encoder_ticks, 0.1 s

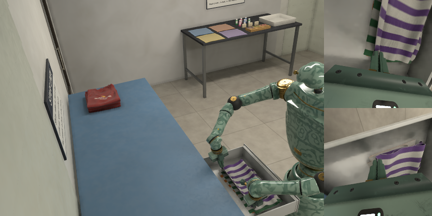R joints 87 25 -104 63 -107 87 -79, 553 -184 731, -21 8 -97, -98 1 21, 2. L joints 78 27 -89 67 -111 88 -79, 539 147 729, -22 -26 -94, -97 1 22, 2. Torso joints 250. Base. Camera 1231 1000 1986, -23 -83 -51, -94 32 -9
3043,2334,866,2766,835,3040,1155,2,2940,2361,1039,2806,788,3049,1146,2,250,0,0,2048

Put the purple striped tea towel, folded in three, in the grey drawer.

3043,2330,866,2757,837,3043,1148,17,2943,2356,1035,2802,783,3050,1149,12,250,0,0,2048
